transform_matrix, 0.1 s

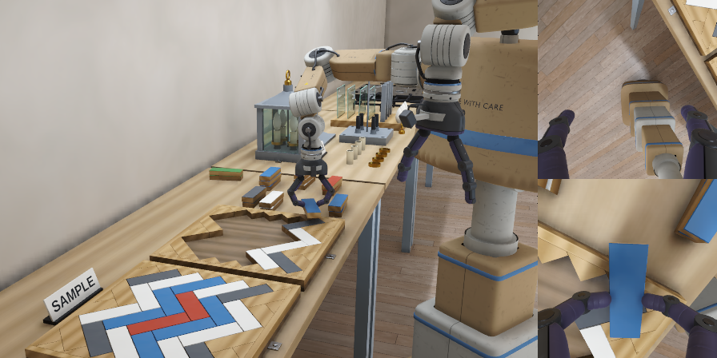R 225 -443 63, 0 1 -100, -87 48 1, 32, tips 0 -26 130, 0 23 131. L 442 167 330, 0 0 -100, 0 -100 0, 126, tips 0 75 146, 0 -74 147. Base. Camera 1218 794 638, -54 -79 -30, -82 57 -1
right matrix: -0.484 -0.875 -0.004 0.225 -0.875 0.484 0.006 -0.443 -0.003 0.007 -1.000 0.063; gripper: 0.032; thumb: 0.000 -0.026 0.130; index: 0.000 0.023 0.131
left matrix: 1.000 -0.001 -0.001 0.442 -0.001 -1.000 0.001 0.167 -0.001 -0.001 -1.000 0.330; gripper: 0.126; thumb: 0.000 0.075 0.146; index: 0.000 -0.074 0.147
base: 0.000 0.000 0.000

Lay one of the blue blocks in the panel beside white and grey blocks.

right matrix: -0.371 -0.928 0.001 0.276 -0.928 0.371 0.000 -0.423 0.000 -0.001 -1.000 0.064; gripper: 0.018; thumb: 0.000 -0.016 0.126; index: 0.000 0.009 0.124
left matrix: 1.000 -0.001 -0.001 0.442 -0.001 -1.000 0.000 0.167 -0.001 0.000 -1.000 0.330
